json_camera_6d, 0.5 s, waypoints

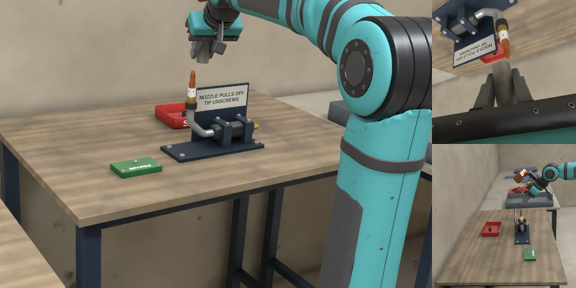R -32 -207 1402, -29 46 84, -93 6 -35, 28. Camera 1392, 7 -93 -35
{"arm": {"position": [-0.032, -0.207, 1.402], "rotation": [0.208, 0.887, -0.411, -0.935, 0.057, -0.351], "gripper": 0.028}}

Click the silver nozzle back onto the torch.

{"arm": {"position": [-0.055, -0.183, 1.434], "rotation": [0.215, 0.890, -0.402, -0.930, 0.062, -0.361], "gripper": 0.000}}
